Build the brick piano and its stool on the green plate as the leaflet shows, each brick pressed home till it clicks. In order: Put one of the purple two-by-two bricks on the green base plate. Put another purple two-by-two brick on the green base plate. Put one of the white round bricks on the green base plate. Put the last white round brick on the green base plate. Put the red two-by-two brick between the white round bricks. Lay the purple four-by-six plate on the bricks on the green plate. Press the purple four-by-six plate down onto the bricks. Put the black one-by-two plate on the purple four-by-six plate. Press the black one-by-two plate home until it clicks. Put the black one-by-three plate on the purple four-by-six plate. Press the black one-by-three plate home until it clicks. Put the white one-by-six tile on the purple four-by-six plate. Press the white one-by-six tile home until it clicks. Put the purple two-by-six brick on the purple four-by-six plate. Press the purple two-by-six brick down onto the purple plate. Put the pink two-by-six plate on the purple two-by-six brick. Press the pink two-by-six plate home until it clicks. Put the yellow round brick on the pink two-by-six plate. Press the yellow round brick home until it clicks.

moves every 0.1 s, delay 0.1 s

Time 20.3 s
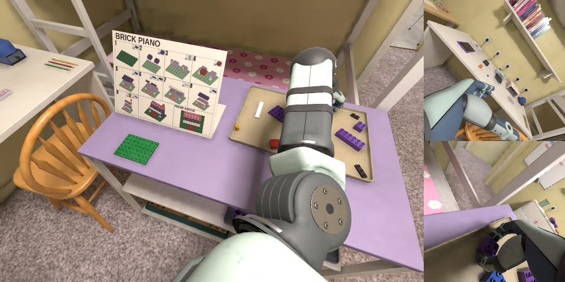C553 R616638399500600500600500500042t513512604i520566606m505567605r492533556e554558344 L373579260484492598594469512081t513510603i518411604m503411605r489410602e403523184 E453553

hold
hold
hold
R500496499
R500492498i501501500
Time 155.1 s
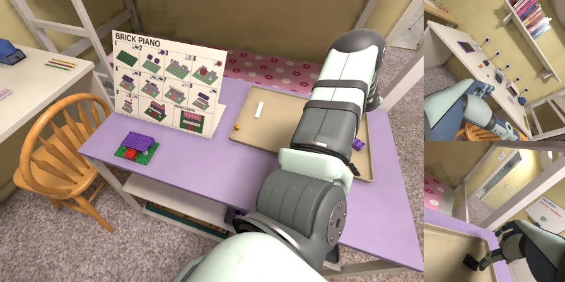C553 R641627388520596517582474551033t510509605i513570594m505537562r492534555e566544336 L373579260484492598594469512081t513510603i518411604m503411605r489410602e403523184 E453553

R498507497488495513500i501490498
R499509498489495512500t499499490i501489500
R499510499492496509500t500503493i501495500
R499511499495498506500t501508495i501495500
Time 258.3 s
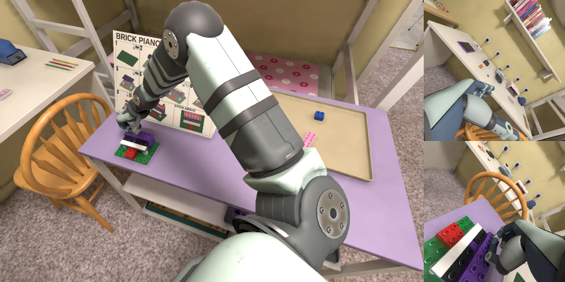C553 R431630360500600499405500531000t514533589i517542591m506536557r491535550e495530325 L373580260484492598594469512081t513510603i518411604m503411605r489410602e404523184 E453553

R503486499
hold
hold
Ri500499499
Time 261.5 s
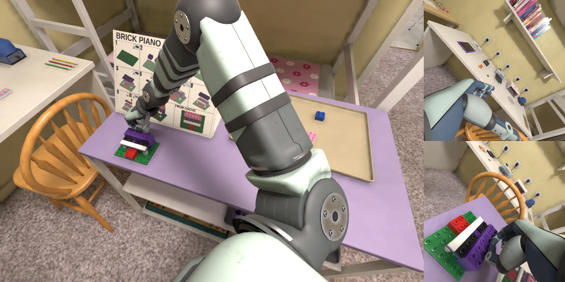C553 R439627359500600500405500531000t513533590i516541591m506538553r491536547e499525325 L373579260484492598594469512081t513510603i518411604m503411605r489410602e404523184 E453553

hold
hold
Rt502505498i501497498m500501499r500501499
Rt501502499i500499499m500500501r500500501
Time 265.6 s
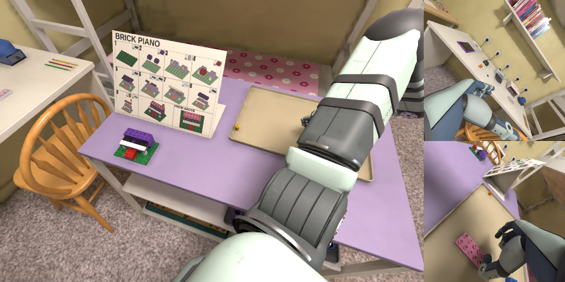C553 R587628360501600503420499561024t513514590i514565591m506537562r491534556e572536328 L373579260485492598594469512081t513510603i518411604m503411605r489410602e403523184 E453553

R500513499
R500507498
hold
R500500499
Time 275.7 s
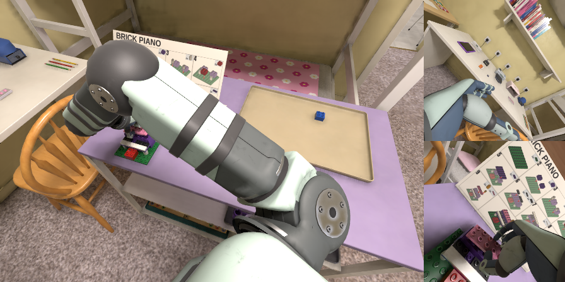C553 R437626358500600499531501595016t514519591i514558592m506538553r491536547e475534303 L373579260484492598594469512081t513510603i518411604m503411605r489410602e404523183 E453553

R502500500502500503500
R502501499504499507500
R503501499505499509500
R503500499505499509500
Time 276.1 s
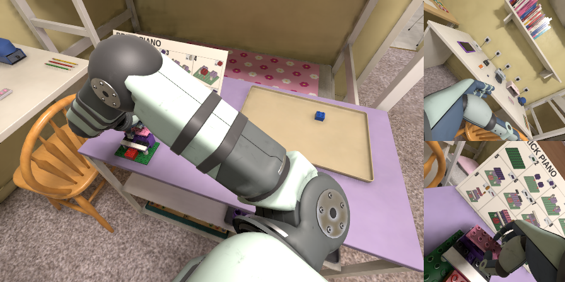C553 R437627358493600504530499595016t514519591i514558592m506538553r491536547e477532304 L373579260484492598594469512081t513510603i518411604m503411605r489410602e404523183 E453553

R503501499504499509500
R502502500504499509500
R502503500
R502503500501500502500
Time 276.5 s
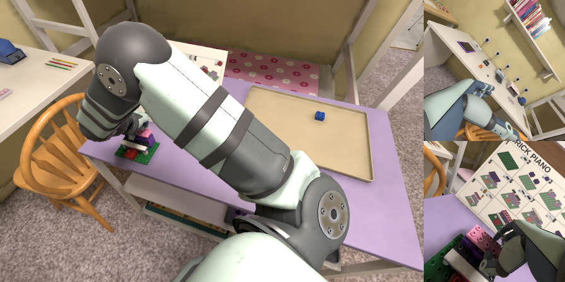C553 R437627358482598508529497596016t514519591i514558592m506538553r491536547e478530306 L373579260484492598594469512081t513510603i518411604m503411605r489410602e404523184 E453553

R501502500
hold
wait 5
R501501499500500501500t499504499i501493497
R500502499
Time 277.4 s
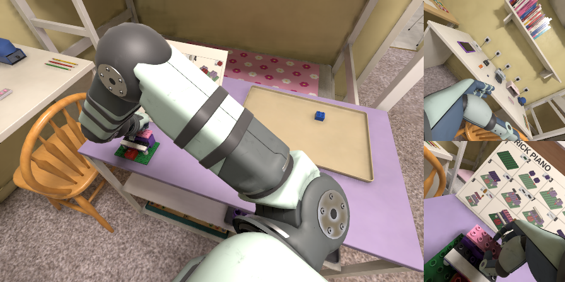C553 R437628358481598509530497595016t514519591i514558592m506538553r491536547e478530306 L373579260484492598594469512081t513510603i518411604m503411605r489410602e404523184 E453553

R501503499500500501500
R501503500
R501503500
R501503500
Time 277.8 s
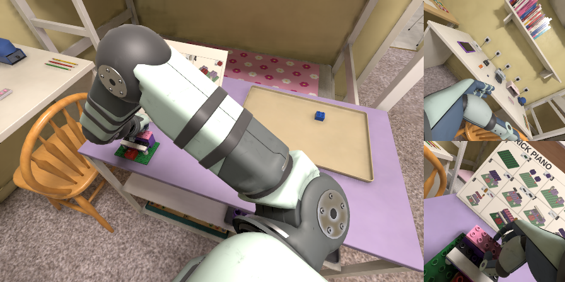C553 R437629358480598509530497595017t514519591i514558592m506538553r491536547e478531306 L373579260484492598594469512081t513510603i518411604m503411605r489410602e404523184 E453553

R501504500
hold
R501504500499500500500
hold
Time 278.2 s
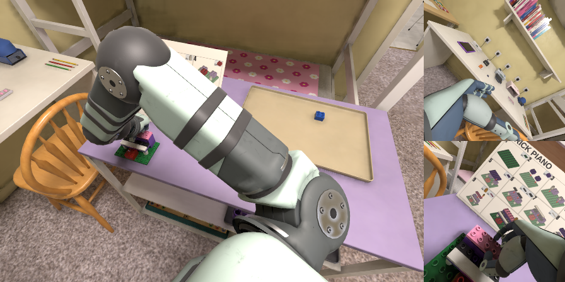C553 R437630358480598509530497595017t514519591i514558592m506538553r491536547e478531307 L373579260484492598594469512081t513510603i518411604m503411605r489410602e404523184 E453553

R502502500
hold
R501501500
hold
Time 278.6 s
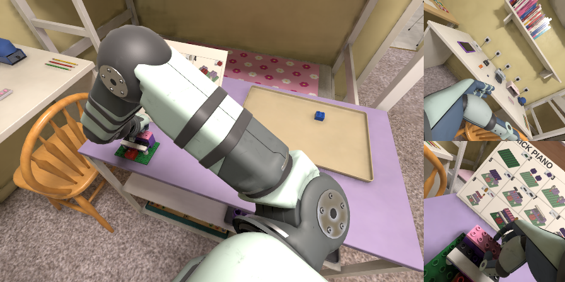C553 R437629358480598508530498595017t514519591i514558592m506538553r491536547e478531307 L373579260484492598594469512081t513510603i518411604m503411605r489410602e404523184 E453553

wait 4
Rt500502499i501496499
R502500499t499500500i500499500
Rt500499500i500501500
R501499500
R501496500t500498500i500502500
R501492500500500499500t500498500
R501492500498500495500t499495500i499506500m500499504r500499503
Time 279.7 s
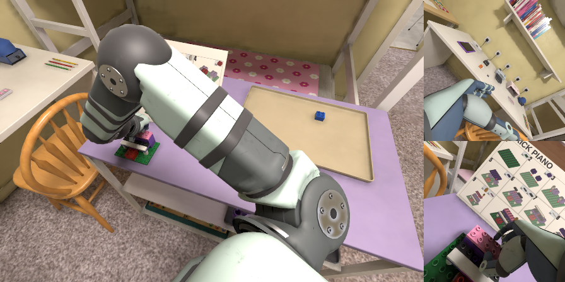C553 R437629358480598508530498595019t514517591i514560592m506538553r491536547e478530306 L373579260484492598594469512081t513510603i518411604m503411605r489410602e404523183 E453553

R500493501496500490500t500497500m500499506r500499504
R500494501494501487500m500499506r500500506
R499495501494501487500m500500505r500499505
R500497500496500492500r500499504
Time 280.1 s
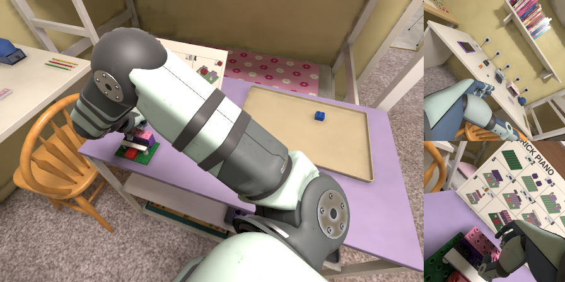C553 R437626358495600502530500595024t513514591i513565592m506536559r491535552e475533304 L373579260484492598594469512081t513510603i518411604m503411605r489410602e404523184 E453553

Rm500500502r500499503
Ri500499500
hold
R501499500500497500500t500502500i500498500m500500501
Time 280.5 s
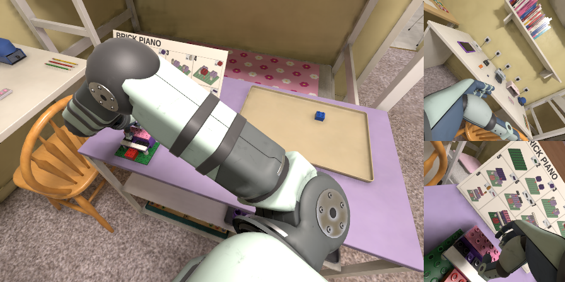C553 R437626358500600500530500595024t514514591i513565592m506536562r491534555e475533303 L373579260484492598594469512081t513510603i518411604m503411605r489410602e404523184 E453553

R501499501500478500500t501505500i501495500
R501499501501458500500i501495500
R502500500500448500500t500503500i501495500
R502500499500447500500i501495500
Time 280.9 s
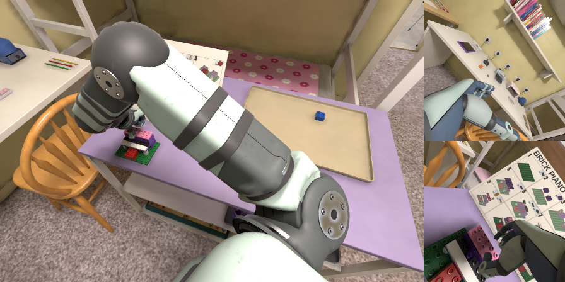C553 R437626358500600500491500600018t514518591i514560592m506536562r491534555e482525306 L373579260484492598594469512081t513510603i518411604m503411605r489410602e404523184 E453553

R501500499500446500500t500501500i501495500
R500500500500446500500t500503500i500495500
R501500500500446500500t500504500i500495500
R502499501500450501500t500504500i500495500
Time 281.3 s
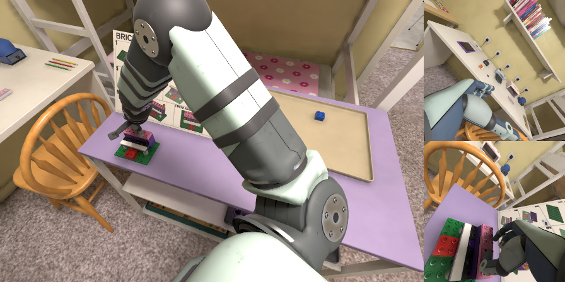C553 R437626358501600500423500564013t514520591i515554592m506536562r491534555e494522318 L373579260484492598594469512081t513510603i518411604m503411605r489410602e404523184 E453553

R506499499499467501500t501504500i501495500
R511500498t501504500i501494500
R513501496i501494500
R512501495499500500500t500503499i500495499
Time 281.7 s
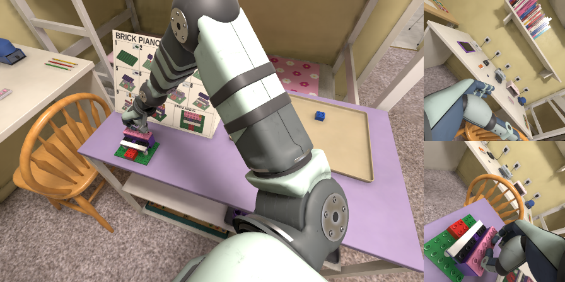C553 R439626357500600500405500531005t515525591i516548592m506536562r491534555e500523323 L373579260484492598594469512081t513510603i518411604m503411605r489410602e404523183 E453553

R508500498t500503499i501495499
Rt499503500
Rt500504500i500498500
Rt500505500
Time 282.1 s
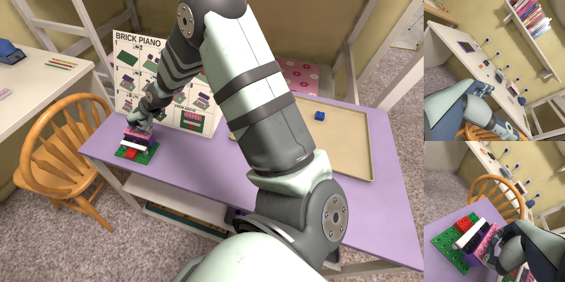C553 R442626356500600499405500531000t514528591i517542591m506536562r491534555e501523323 L373579260484492598594469512081t513510603i518411604m503411605r489410602e404523183 E453553

Rt500505500
Rt500505500
Rt500505500
Rt500501499i500498499
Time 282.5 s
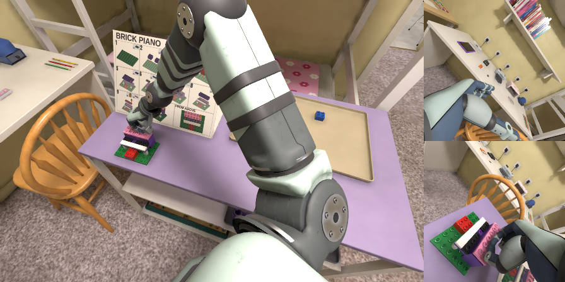C553 R442626356500600499405500531000t514533591i516543592m506536562r491534555e501523323 L373579260484492598594469512081t513510603i518411604m503411605r489410602e404523183 E453553

Rt501502498i501497498m500500498r500500498
Rm500500497
Rr500500497
Rm500500497
Rt500502499r500501498
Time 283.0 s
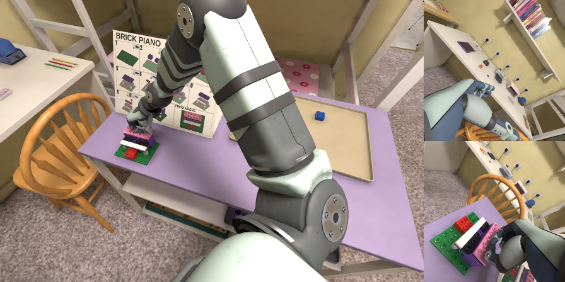C553 R442626356500600499405500531000t515533590i517542591m506536559r491534552e501523323 L373579260484492598594469512081t513510603i518411604m503411605r489410602e404523183 E453553

R501501499
R502503499
R502507499
R502513500m500500499
R501516500501500500500
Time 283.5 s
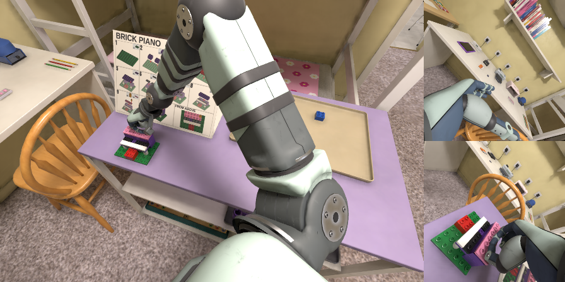C553 R442627356500600499405500531000t515533590i517542591m506536558r491535551e501524324 L373579260484492598594469512081t513510603i518411604m503411605r489410602e404523183 E453553

R502519500t500503499i500497499
R503519500t501506499i501495499r500500499
R503519500t501507499m500500498r500500498
R503515499
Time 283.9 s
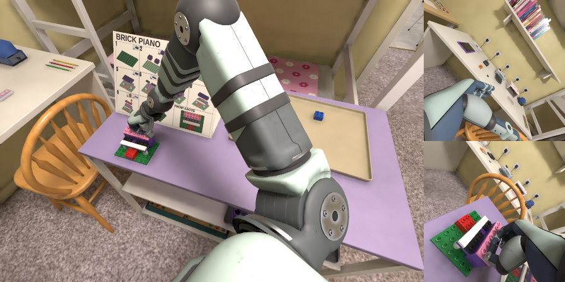C553 R440629358498600501405498531000t516532588i518540589m506536557r491535551e499526326 L373579260484492598594469512081t513510603i518411604m503411605r489410602e403524185 E453553

R504508499i498497500m500500497r500501498
R504499499499500497500r500501498
R503490499m500501498r500501498
R497486502i500495498
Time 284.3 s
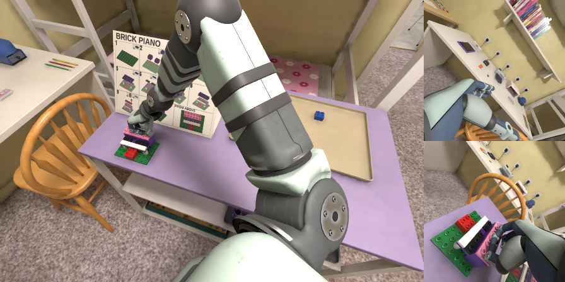C553 R441629357500600499405500531000t514533589i517541590m506536554r491536549e500525325 L373579260484492598594469512081t513510603i518411604m503411605r489410602e403523184 E453553

R487490504t501507497
R480497506r500500499
R476501508t501506497
R481502507
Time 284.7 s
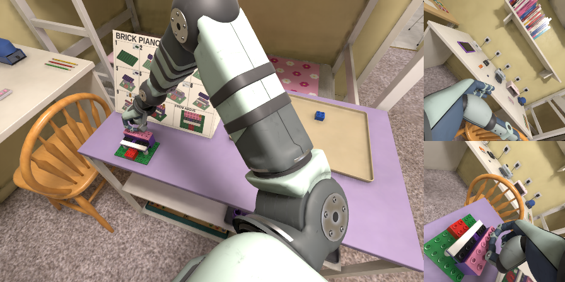C553 R437625358501600500405501531000t514534590i519541591m506537553r491536547e498525323 L373579260484492598594469512081t513510603i518411604m503411605r489410602e404523184 E453553

R491504503
R499508500i498496497
R502513499t501502499i498499499m500501499
R502516500t501501499i498500500m500500501r500500501
